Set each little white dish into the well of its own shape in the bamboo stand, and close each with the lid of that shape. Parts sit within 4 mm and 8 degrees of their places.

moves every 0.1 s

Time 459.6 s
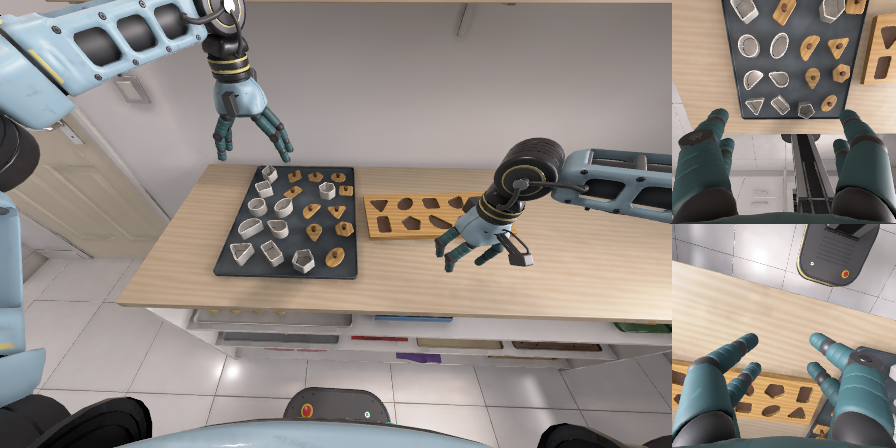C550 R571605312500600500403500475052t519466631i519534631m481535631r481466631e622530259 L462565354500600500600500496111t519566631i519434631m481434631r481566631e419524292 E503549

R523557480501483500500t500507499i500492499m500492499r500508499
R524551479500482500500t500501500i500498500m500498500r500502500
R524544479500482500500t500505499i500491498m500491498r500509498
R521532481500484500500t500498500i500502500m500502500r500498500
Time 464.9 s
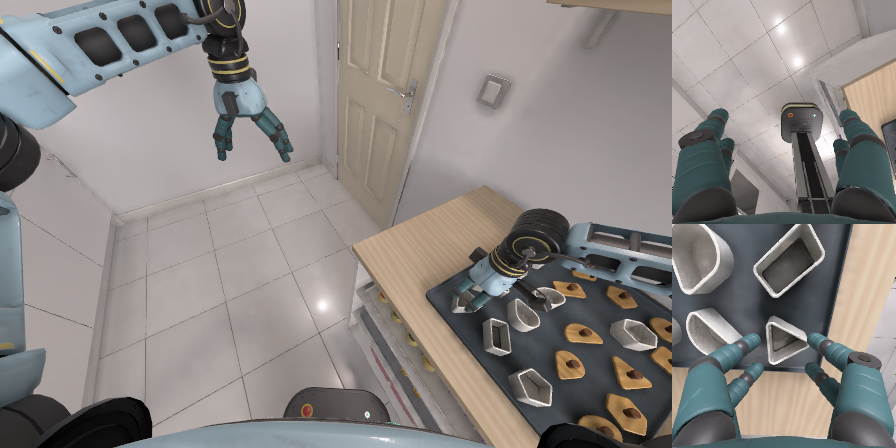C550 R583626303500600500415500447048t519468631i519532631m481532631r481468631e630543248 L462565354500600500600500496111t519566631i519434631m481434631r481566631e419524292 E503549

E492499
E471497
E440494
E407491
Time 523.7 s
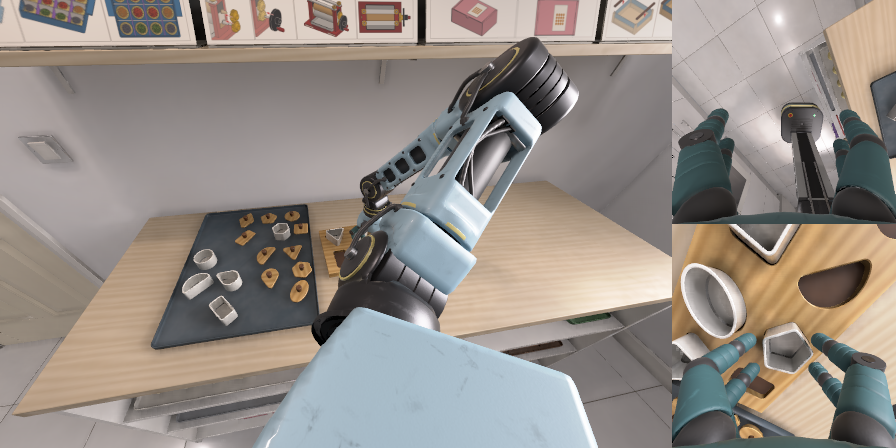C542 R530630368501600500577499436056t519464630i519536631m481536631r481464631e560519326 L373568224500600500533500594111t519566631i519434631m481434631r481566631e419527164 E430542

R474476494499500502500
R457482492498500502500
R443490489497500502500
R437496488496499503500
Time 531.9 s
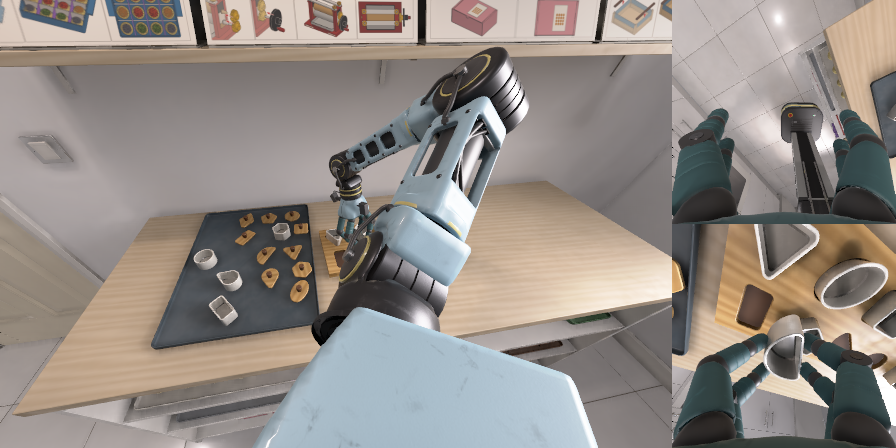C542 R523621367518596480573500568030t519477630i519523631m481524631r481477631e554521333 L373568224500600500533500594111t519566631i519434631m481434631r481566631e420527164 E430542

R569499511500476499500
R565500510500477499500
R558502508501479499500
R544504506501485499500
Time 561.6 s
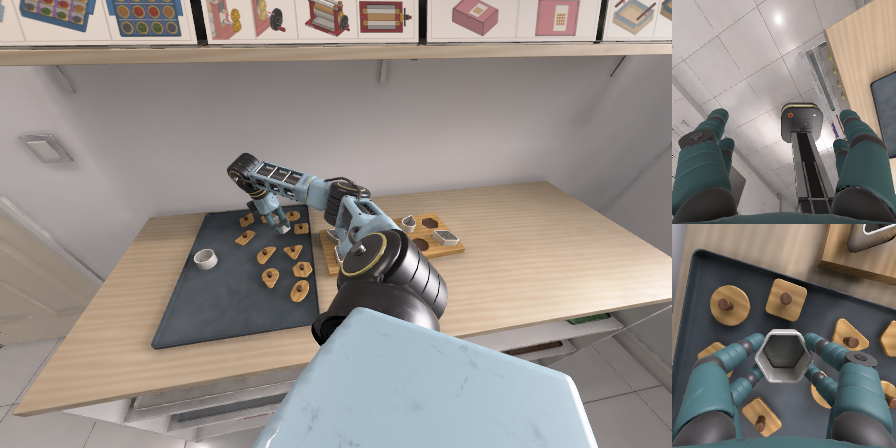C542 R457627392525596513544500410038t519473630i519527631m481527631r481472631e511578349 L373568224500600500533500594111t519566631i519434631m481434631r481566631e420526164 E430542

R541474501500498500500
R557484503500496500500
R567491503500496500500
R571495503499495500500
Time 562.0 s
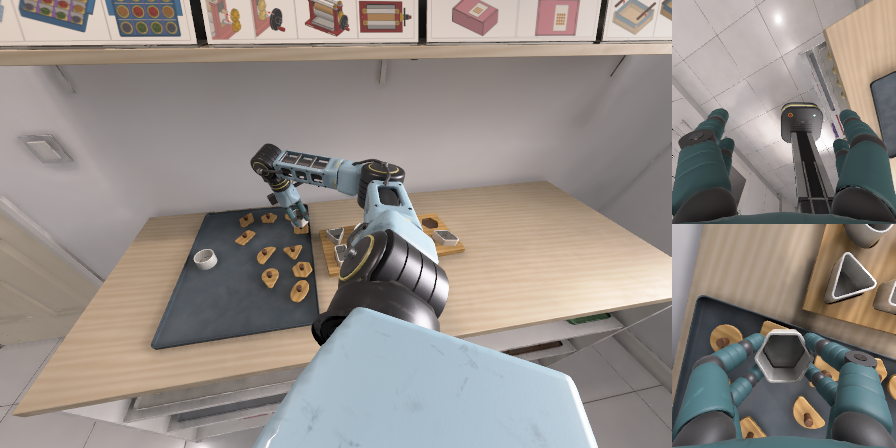C542 R475622393524596515548501412038t519473630i519527631m481527631r481472631e529568352 L373568224500600500533500594111t519566631i519434631m481434631r481566631e420526164 E430542

R571496502499495500500e547418492
R571496501499495500500e536419484
R572497501499496500500
R574498502499496500500
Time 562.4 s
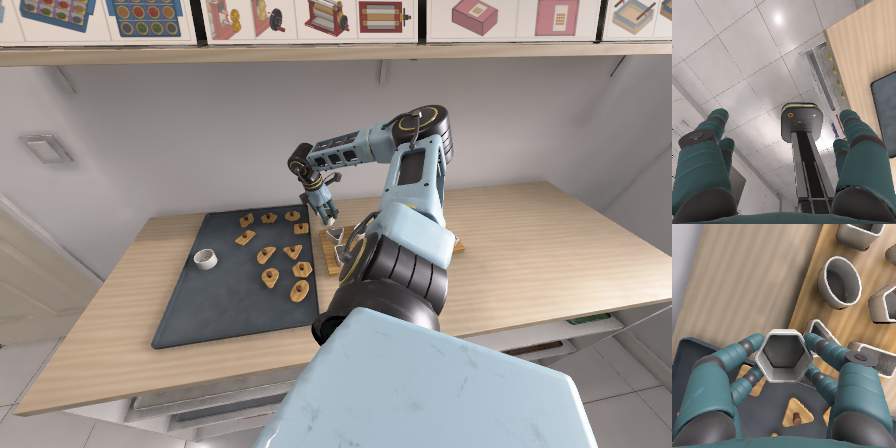C542 R499622395523596516554501416038t519473630i519527631m481527631r481472631e543541348 L373568223500600500533500594111t519566631i519434631m481434631r481566631e420527164 E430542

R575498504499496500500
R574498504500496500500
R573498503500496500500
R572498502500496499500
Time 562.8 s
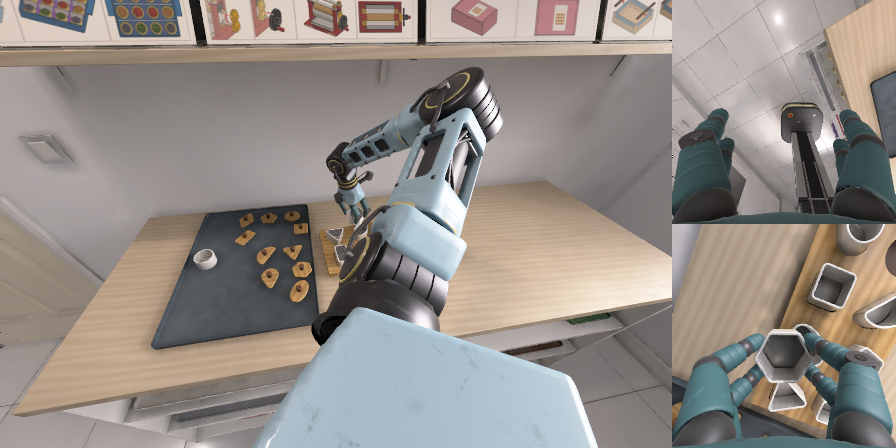C542 R523622397521596516558501419038t519473630i519527631m481527631r481472631e551527339 L373568224500600500533500594111t519566631i519434631m481434631r481566631e420527164 E430542

R572498503500496499500
R572498503500496499500
R572498503500496499500e521497482
R572498503500495500500
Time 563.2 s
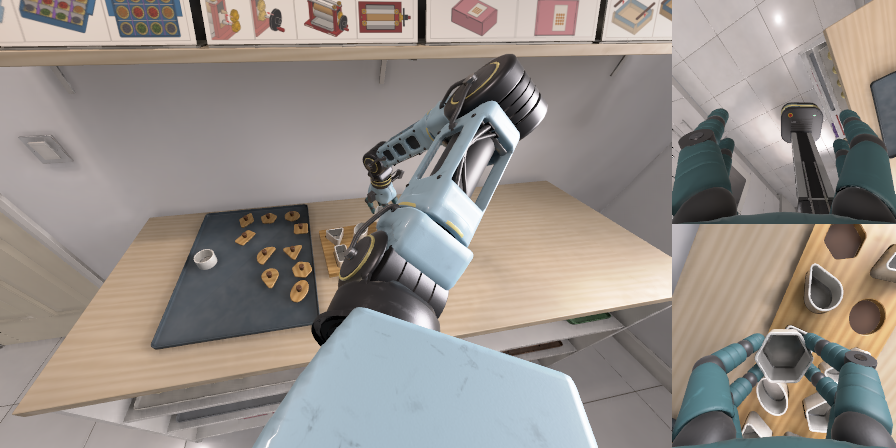C542 R547622398521596517562500422038t519473630i519527631m481527631r481472631e558523332 L373568224500600500533500594111t519566631i519434631m481434631r481566631e420527164 E430542

R572499503500495500500
R573499503500495499500
R571499503501496499500
R567500503501496499500
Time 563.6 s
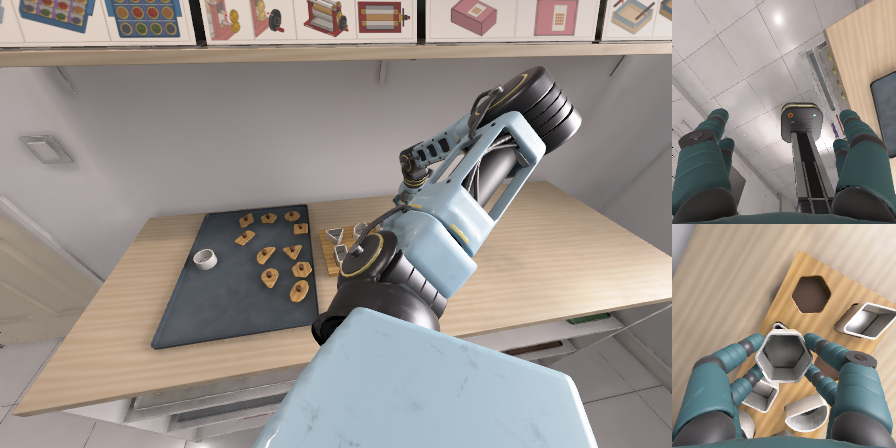C542 R571622400520596518566501425038t519473630i519527631m481527631r481472631e565525327 L373568224500600500533500594111t519566631i519434631m481434631r481566631e419527164 E430542

R560501502501496499500
R546502501500497499500
R532502500500498499500
R517501500
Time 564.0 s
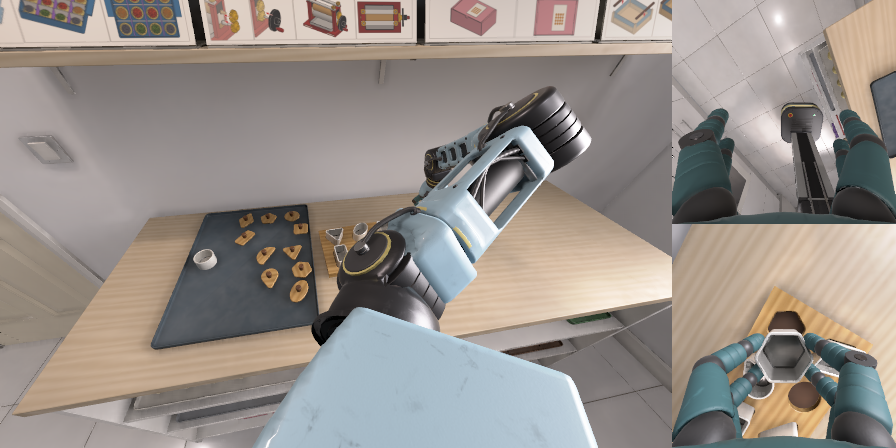C542 R586623401519596519569500428038t519473630i519527631m481527631r481472631e569530325 L373568224500600500533500594111t519566631i519434631m481434631r481566631e419527164 E430542

hold
hold
hold
hold
R504503502
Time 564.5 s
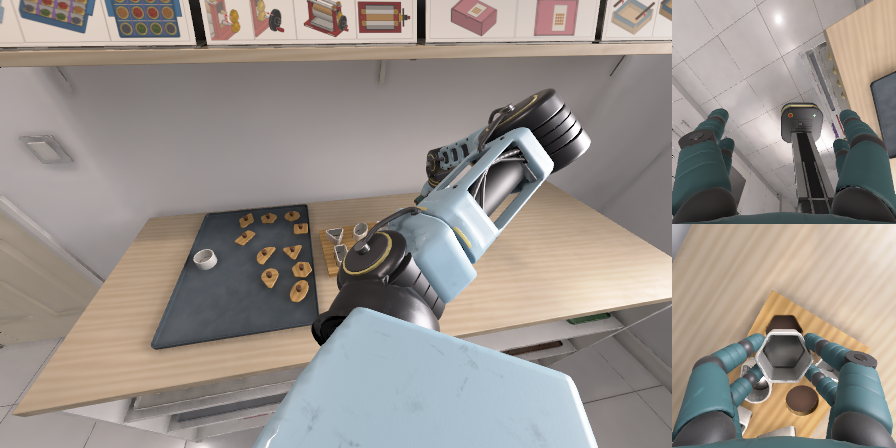C542 R587623401520596519569500428038t519473630i519527631m481527631r481472631e570531325 L373568224500600500533500594111t519566631i519434631m481434631r481566631e419527164 E430542

R507506505499499501500
R510511508
R510514508499498501500
R508515506
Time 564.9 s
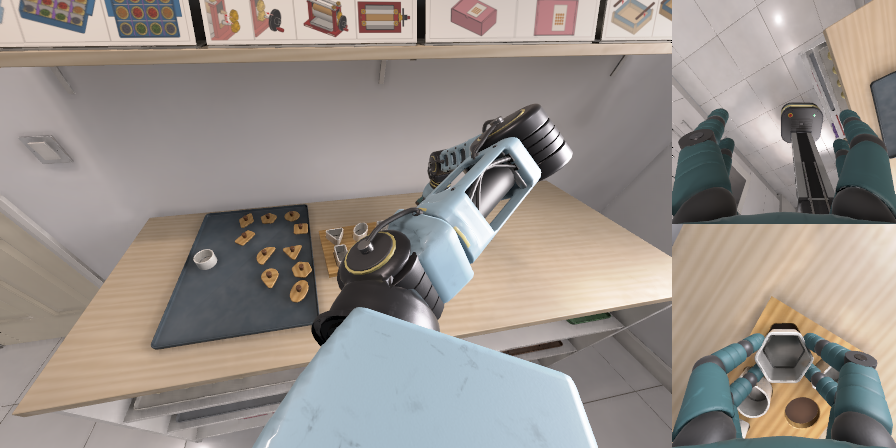C542 R590627404518597518570500429038t519473630i519527631m481527631r481472631e570536327 L373568224500600500533500594111t519566631i519434631m481434631r481566631e419527164 E430542

R505514503
R503511500
R501509499
R501508499
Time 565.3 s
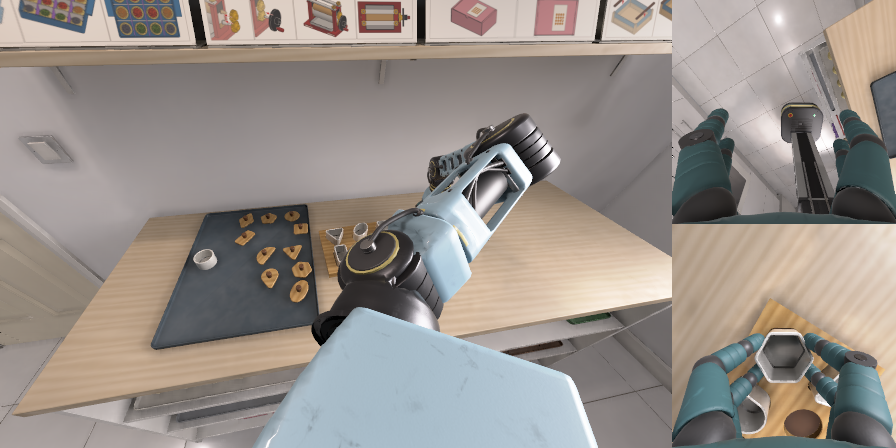C542 R591631405518597518570500429038t519473630i519527631m481527631r481472631e570539329 L373568224500600500533500594111t519566631i519434631m481434631r481566631e419527164 E430542

R500509499e500508504
R500509499e501509503
R500507499
R501504499
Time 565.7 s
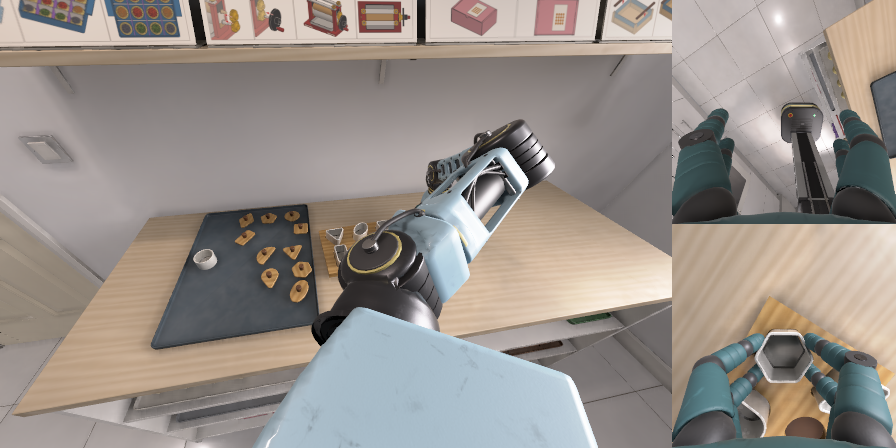C542 R591634405518597518570500429038t519473630i519527631m481527631r481472631e570541330 L373568224500600500533500594111t519566631i519434631m481434631r481566631e419527164 E430542

R501502498500500500500
hold
Rm501482494r501518495
hold
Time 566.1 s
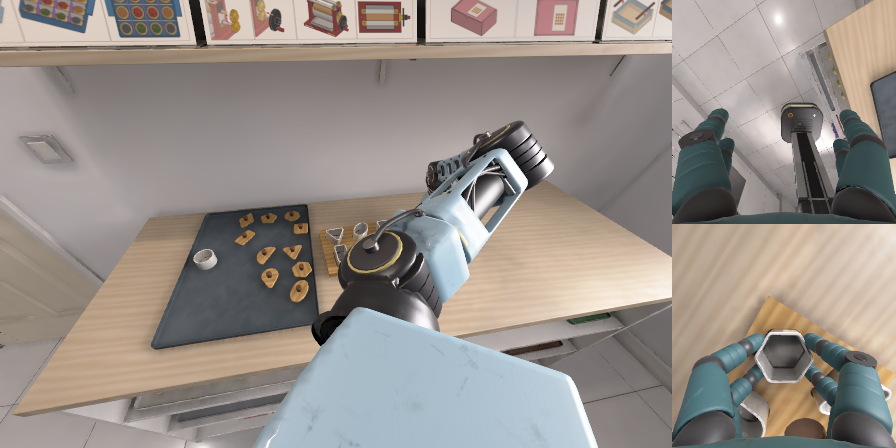C542 R591635405519597518570500429038t519473630i519527631m481527631r481472631e570542330 L373568224500600500533500594111t519566631i519434631m481434631r481566631e419527164 E430542

hold
Rt500505499i500491498m500491498r500509498
Rt499500500i500501500m500500501r500501500
Rt500498500i500502500m500502500r500498500
Rt500496500i500504500m500504500r500496500
Rt500494500i500506500m500506500r500494500
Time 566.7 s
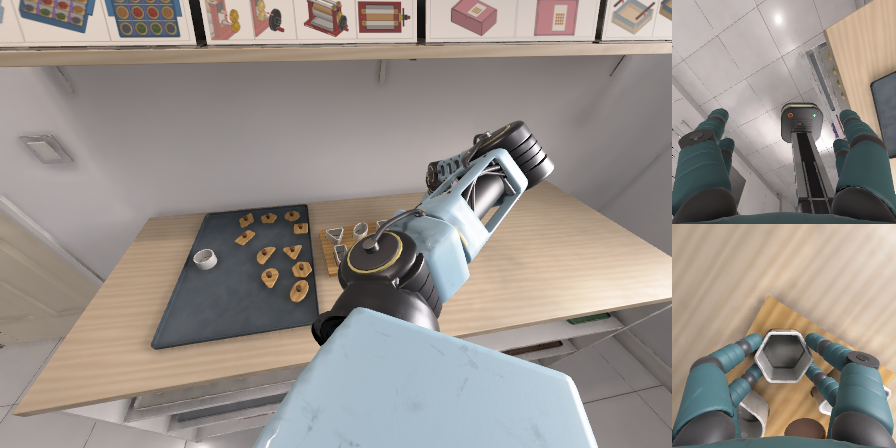C542 R591635405519597518570500429045t519469631i519530631m481530631r481469631e570542330 L373568224500600500533500594111t519566631i519434631m481434631r481566631e419527164 E430542

Rt500493500i500506500m500507500r500494500
Rt500496500i500504500m500504500r500496500
hold
R500494499
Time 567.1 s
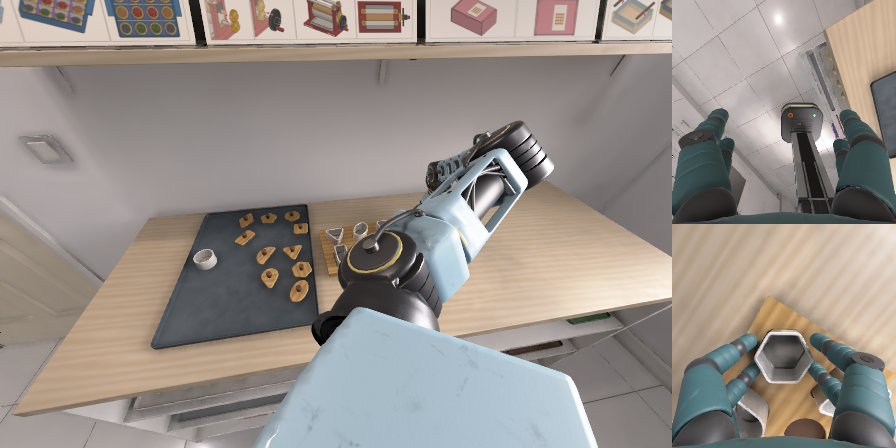C542 R591635405519597518570500429054t519464631i519535631m481535631r481465631e570542330 L373568224500600500533500594111t519566631i519434631m481434631r481566631e419527164 E430542

R500486499
R497479498
R491474497499501501500
R477475493498501502500
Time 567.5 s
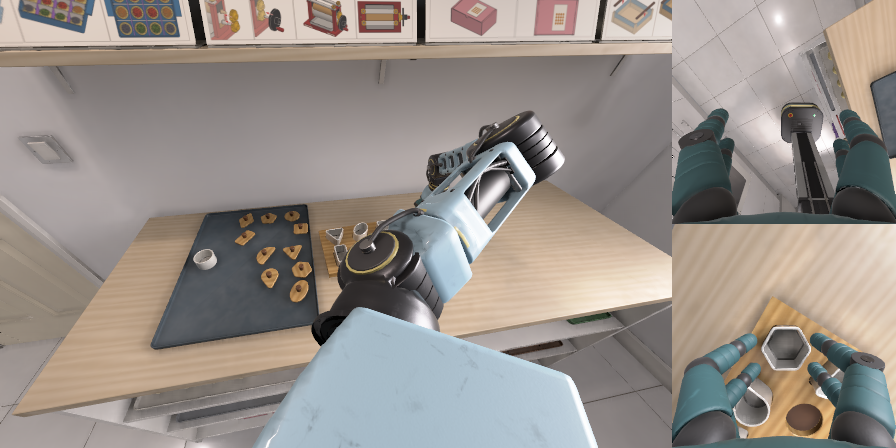C542 R589628404518597517570500429054t519464631i519535631m481535631r481465631e570538329 L373568224500600500533500594111t519566631i519434631m481434631r481566631e419527164 E430542

R459481489497502503500
R445488486497503504500
R437494484496503504500
R433498483496503504500e490486503
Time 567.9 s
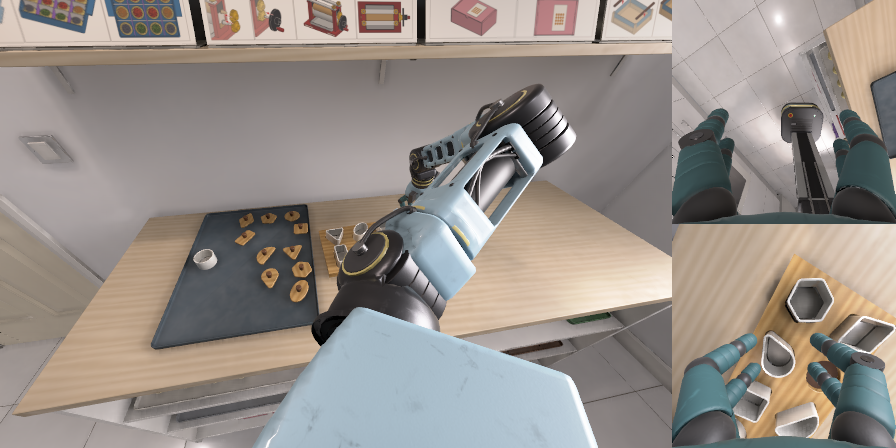C542 R571624400516598514568499427054t519464631i519535631m481535631r481465631e567530328 L373568224500600500533500594111t519566631i519434631m481434631r481566631e419527165 E430542

R432500483496503505500
R432500483496504505500
R432500483496504505500
R432500482496504505500
